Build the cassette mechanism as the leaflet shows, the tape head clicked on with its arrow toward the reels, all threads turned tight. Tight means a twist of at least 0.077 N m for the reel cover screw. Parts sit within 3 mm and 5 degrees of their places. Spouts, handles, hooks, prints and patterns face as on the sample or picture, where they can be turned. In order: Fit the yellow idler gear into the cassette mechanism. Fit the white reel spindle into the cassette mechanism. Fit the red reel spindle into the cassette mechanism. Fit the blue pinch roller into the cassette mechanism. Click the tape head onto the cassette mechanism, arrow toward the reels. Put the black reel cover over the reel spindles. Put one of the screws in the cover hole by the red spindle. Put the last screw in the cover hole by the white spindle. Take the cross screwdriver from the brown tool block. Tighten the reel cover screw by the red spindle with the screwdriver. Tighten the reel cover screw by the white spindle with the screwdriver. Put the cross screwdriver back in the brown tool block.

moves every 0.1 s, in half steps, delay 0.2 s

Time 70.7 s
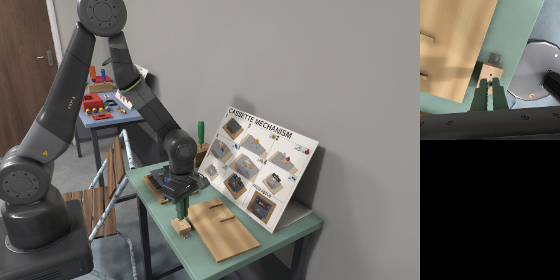C523 R481633427500600500442500419008e433495425

R487446598500434500500
R487482613500422500500
R487510620500418500500
R486524621502418501500
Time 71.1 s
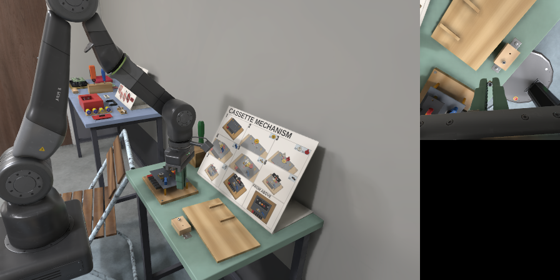C523 R478620446500600499484500401008e421491429

R485532619502418501500
R486536613502420501500
R487536592502436501500
R491534561502458501500
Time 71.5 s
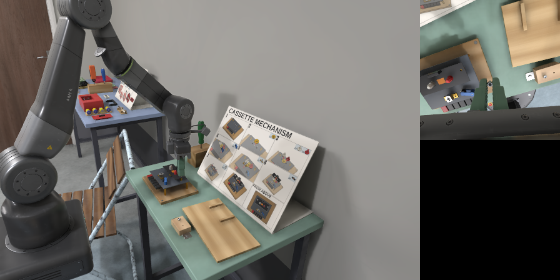C523 R475627472500600499543499410008e424496444

R496524531502478501500
R498512510
R500502500501498498500
hold
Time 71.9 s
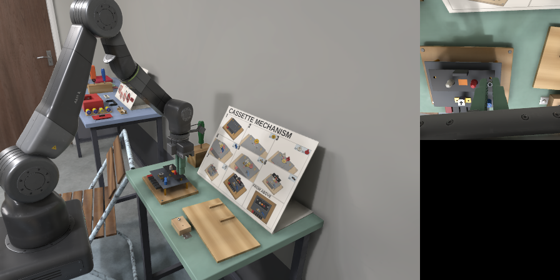C523 R474632481500600500561500420008e426500451

hold
R499502497
R499506497
R499508497
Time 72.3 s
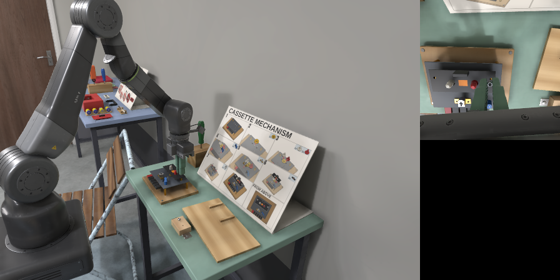C523 R474632481500600500561500421008e426500451

R499506497
R498506499
R498504499
R499502497
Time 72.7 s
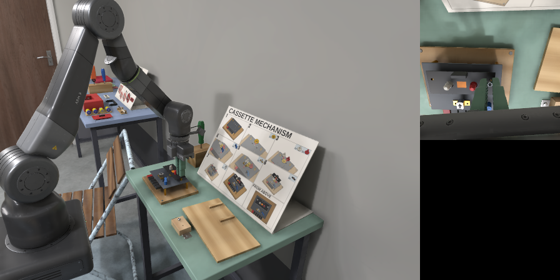C523 R474634481500600500561500421008e427501452

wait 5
R499498497
hold
hold
R500500496
R500502496500508500500
R499502497500548500500
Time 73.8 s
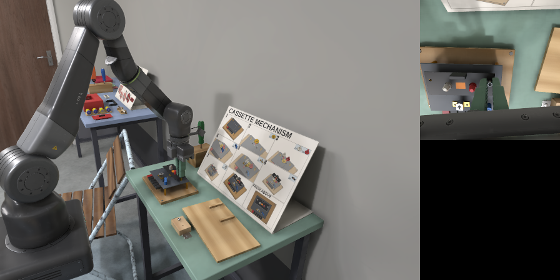C523 R474634481500600500561500421008e427501452

R499500497500590500500
R499500497500608500500
R500500496500612500500
R500500496500614500500
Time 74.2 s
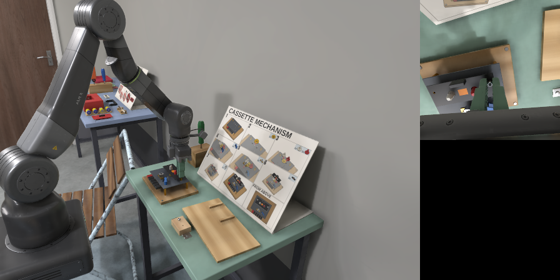C523 R474635481500600500521500402008e427502452

R500500496500614500500
R500500496500614500500
R500500496500614500500
R500500496500614500500
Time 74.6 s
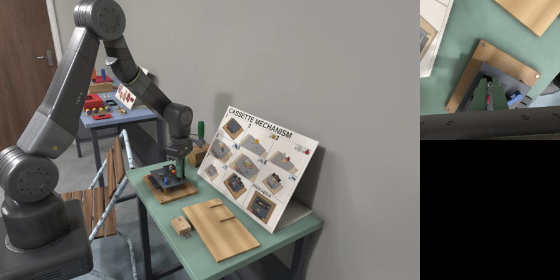C523 R474635481500600500440500420008e427502452

R500500496500612500500
R500500496500612500500
R500500496500614500500
R500500496500614500500
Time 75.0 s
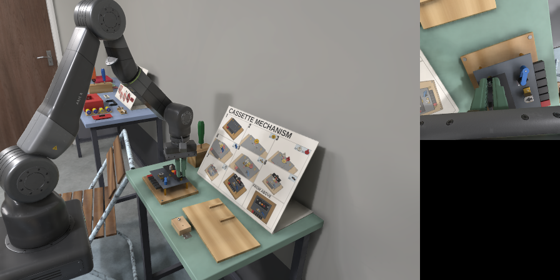C523 R475635481500600500400500491008e427502452

R500500496500614500500
R500500496500614500500
R500500496500614500500
R500500496500614500500
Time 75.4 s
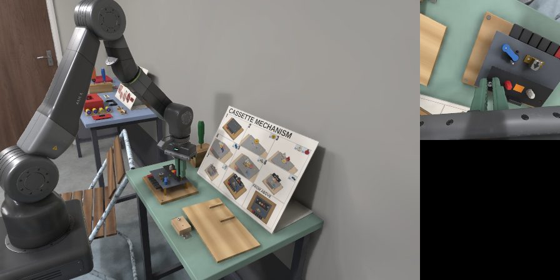C523 R475635481500600500428500569008e427502452

R500502496500612500500
R500502496500612500500
R500502496500614500500
R500502496500614500500
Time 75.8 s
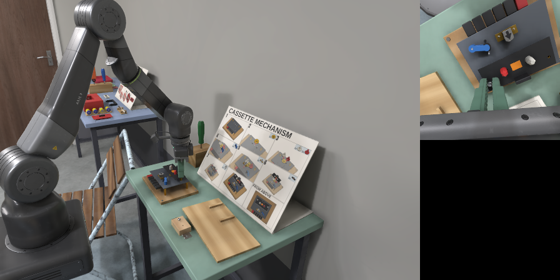C523 R475635481500600500503500600008e427502452

R500502496500614500500
R500502496500614500500
R500502496500614500500
R500502496500614500500
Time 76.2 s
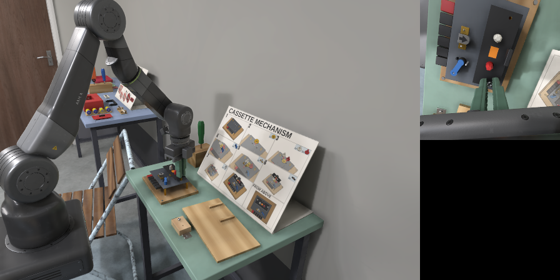C523 R475635481500600500577500563008e427502452

R500502496500612500500
R500502496500612500500
R500502496500606500500
R500502496500568500500
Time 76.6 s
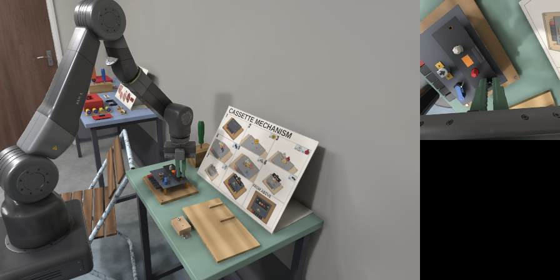C523 R475635481500600500599500485008e427502452

hold
hold
hold
R500502496498500499511
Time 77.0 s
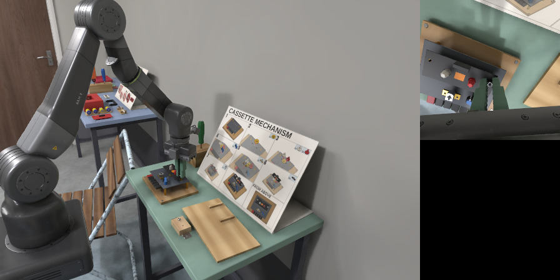C523 R474635481500600501585500447008e427502452

hold
hold
hold
R498488495500494500500
